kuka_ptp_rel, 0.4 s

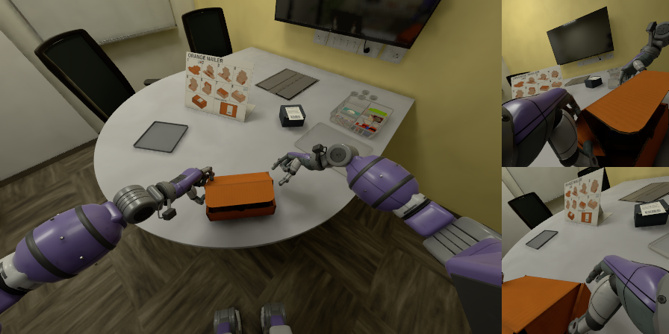R joints 42 44 -34 90 81 -50 29, 483 -145 859, -24 72 -66, 96 8 -27, 51, tips 15 2 124, 15 92 126, 6 44 74, -10 40 66. L joints 38 54 -49 112 43 -22 30, 442 98 868, 12 -46 -88, -86 39 -32, 30, tips 16 -16 107, 16 -78 108, 7 -44 74, -10 -40 66. Torso joints 478. Base. Head -6 52. Camera 137 -8 1362, 61 -6 -79, -11 -99 0

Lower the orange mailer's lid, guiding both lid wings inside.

R: PTP_REL {A1 4.39, A2 -3.84, A3 -0.17, A4 -10.57, A5 5.82, A6 -7.62, A7 6.54}
L: GRIP(28.5)
